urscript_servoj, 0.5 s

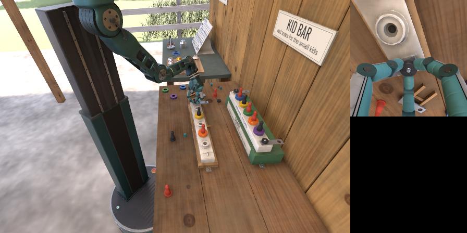R joints -89 31 56 -40 -94 -80, 155 452 71, 0 0 -100, -98 19 0, 21, tips 0 -18 153, 15 9 152, -17 10 152. Torso joints 840. Base. Camera 682 -364 747, -51 58 -64, 78 62 -5
servoj([-1.5594, 0.5393, 0.9813, -0.6897, -1.6434, -1.3999])
rq_move(220)
set_thumb([0.000, -0.018, 0.153])
set_index([0.015, 0.009, 0.152])
set_middle([-0.017, 0.010, 0.152])
set_torso([0.840])
set_base([0.000, 0.000, 0.0000])

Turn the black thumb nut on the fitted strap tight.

servoj([-1.4823, 0.7731, 0.5454, -0.3354, -1.8887, -0.5144])
rq_move(187)
set_thumb([0.000, 0.021, 0.123])
set_index([-0.029, -0.016, 0.106])
set_middle([0.026, -0.015, 0.109])
